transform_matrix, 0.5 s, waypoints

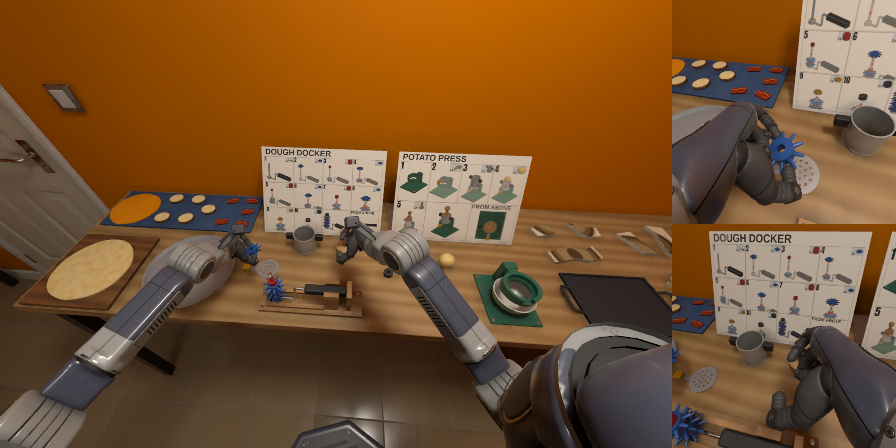R 524 -113 170, 22 57 -79, 93 -36 0, 26, tips 16 18 107, 16 76 108, 6 43 74, -10 40 66, -21 39 60. L 615 121 100, 15 -50 -85, -96 -28 -1, 23, tips 17 -21 106, 17 -73 107, 6 -44 63, -10 -41 57, -22 -41 52. Base. Head -12 46. Camera 113 -17 695, 68 -15 -72, -21 -98 0
right matrix: 0.285 0.933 0.219 0.524 0.736 -0.360 0.573 -0.113 0.614 -0.002 -0.790 0.170; gripper: 0.026; thumb: 0.016 0.018 0.107; index: 0.016 0.076 0.108; middle: 0.006 0.043 0.074; ring: -0.010 0.040 0.066; little: -0.021 0.039 0.060
left matrix: 0.237 -0.959 0.152 0.615 -0.818 -0.282 -0.501 0.121 0.524 -0.006 -0.852 0.100; gripper: 0.023; thumb: 0.017 -0.021 0.106; index: 0.017 -0.073 0.107; middle: 0.006 -0.044 0.063; ring: -0.010 -0.041 0.057; little: -0.022 -0.041 0.052
base: 0.000 0.000 0.000
head: -0.213 0.798

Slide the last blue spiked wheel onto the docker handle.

right matrix: 0.286 0.933 0.219 0.525 0.736 -0.360 0.573 -0.113 0.613 -0.002 -0.790 0.169; gripper: 0.027; thumb: 0.016 0.017 0.107
left matrix: 0.275 -0.947 0.165 0.518 -0.810 -0.320 -0.492 0.116 0.519 0.001 -0.855 0.148; gripper: 0.008; thumb: 0.017 -0.027 0.105; index: 0.018 -0.065 0.105; ring: -0.010 -0.043 0.056; little: -0.022 -0.042 0.051
